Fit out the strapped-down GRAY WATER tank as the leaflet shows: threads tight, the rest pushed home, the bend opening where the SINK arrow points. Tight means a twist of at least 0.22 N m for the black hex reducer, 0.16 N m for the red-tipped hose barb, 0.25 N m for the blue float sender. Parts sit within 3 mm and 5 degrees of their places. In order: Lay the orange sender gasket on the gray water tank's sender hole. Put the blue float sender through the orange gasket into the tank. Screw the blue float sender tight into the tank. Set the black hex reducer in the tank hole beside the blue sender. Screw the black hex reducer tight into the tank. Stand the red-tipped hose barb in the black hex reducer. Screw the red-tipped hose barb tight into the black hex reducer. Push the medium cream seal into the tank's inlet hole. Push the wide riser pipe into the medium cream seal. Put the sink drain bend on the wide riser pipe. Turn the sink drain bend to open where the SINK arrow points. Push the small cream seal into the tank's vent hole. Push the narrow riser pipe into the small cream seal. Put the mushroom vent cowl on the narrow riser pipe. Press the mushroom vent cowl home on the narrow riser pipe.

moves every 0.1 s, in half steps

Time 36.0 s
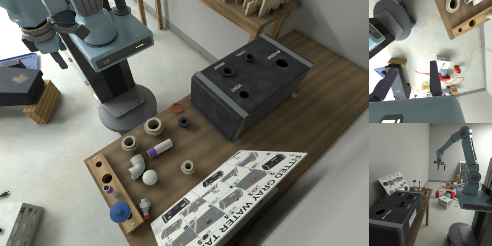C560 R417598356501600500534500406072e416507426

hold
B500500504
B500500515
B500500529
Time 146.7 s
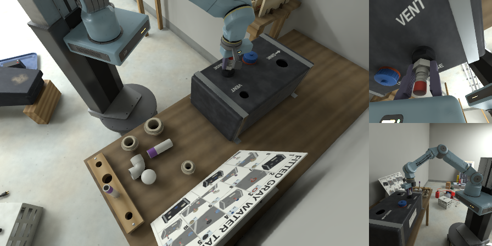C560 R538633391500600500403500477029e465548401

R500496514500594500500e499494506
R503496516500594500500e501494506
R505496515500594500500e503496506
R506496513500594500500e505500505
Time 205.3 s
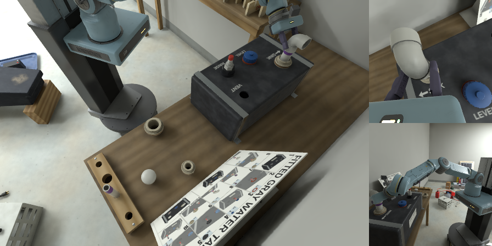C560 R595620402533557425408500460042e498574432

R502502502500500500490
R502502502500500500490
R500502500502500500490
hold
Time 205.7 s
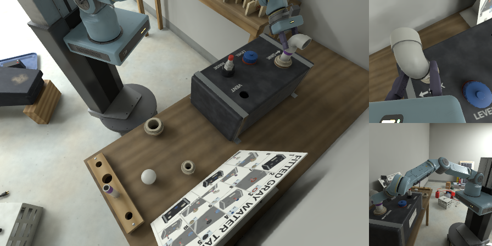C560 R595620402533557425408500460041e498574432

hold
R502498498500486500500
R505496495500472500500
R507496493500460500500
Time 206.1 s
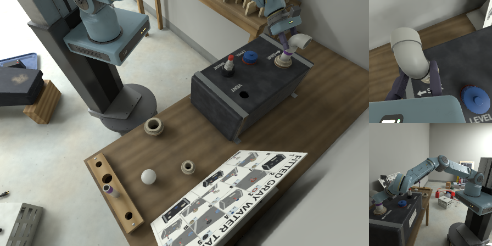C560 R595620401542558430414500448041e496571428

R509498492500450500500e456468433
R509498492502444498500
R511498492502442498500
R511498494500444500500
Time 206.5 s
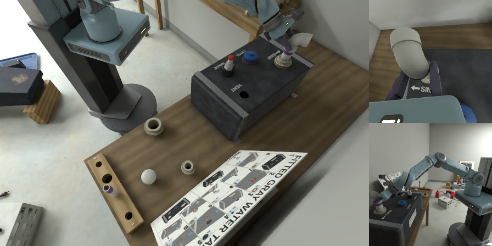C560 R597620400567558453442500418041e487565414

R511498494500444500500
R511498496500450498500
R510500496500456498500
R508500497500460500500
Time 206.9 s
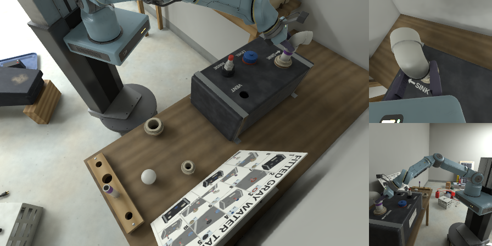C560 R599620400579558479474500403041e480567404

R508502499500464500500
R508502499500468500500e489552459
R508502499500468500500e486576452
R508502499502466500500e490592455
